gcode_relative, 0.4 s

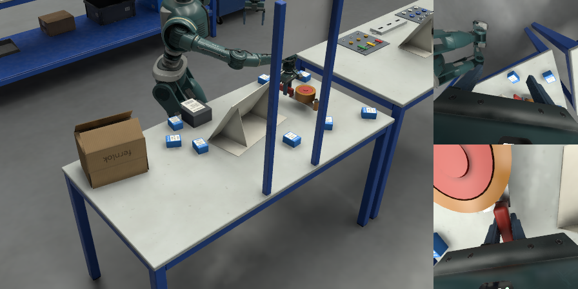R 605 -120 60, 0 1 -100, -53 -85 -1, 22. L 377 281 269, 0 -23 -97, 100 5 -1, 95. Base. Camera 595 -2481 1468, -13 79 -60, 99 15 -1

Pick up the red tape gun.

T1 G91 G1 X29.6 Y-23.4 Z66.2 A5.1 B-7.8 C-14.7 S0.0
T2 G91 G1 X48.7 Y-94.2 Z22.4 A2.4 B0.2 C3.8 S94.7
